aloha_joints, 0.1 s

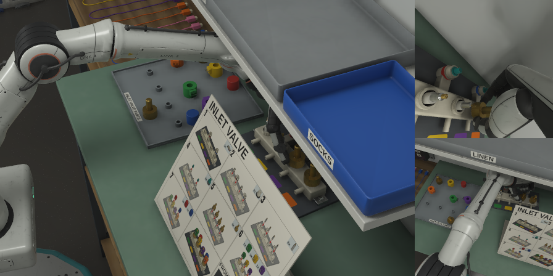R joints -3 36 70 -62 56 13, 822 -99 64, -7 -51 -86, 98 -18 2, 15, tips 21 40 176, 22 90 178, 9 63 90, -15 60 80, -31 59 73. Torso joints 320. Base. Camera 407 -1131 1130, 14 72 -68, 98 -22 -3
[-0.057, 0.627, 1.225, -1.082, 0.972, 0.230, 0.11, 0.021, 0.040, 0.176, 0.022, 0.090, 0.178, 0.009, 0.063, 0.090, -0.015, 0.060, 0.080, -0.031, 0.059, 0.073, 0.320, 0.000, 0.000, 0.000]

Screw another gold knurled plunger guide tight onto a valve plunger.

[-0.081, 0.766, 0.988, -1.177, 1.297, 0.302, 0.01, 0.023, 0.058, 0.171, 0.024, 0.073, 0.172, 0.009, 0.064, 0.089, -0.015, 0.060, 0.080, -0.031, 0.060, 0.072, 0.320, 0.000, 0.000, 0.000]
